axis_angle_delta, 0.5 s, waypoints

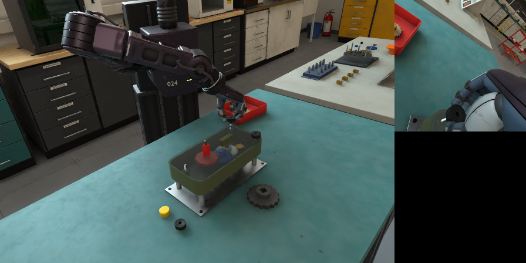R 381 64 133, 0 0 -100, 6 100 0, 19, tips 13 24 104, 20 55 105, 5 56 105, -8 35 48, -18 34 43. Camera 1030 -274 518, -81 29 -51, 37 93 -6

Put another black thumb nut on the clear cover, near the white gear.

position: 0.0 -0.1 -0.9; gripper: 0.4; thumb: 0.1 1.1 -0.3; index: -0.1 -0.7 -0.2; middle: 0.0 -0.5 -0.2; ring: 0.0 -0.1 0.0; little: 0.0 0.0 0.0
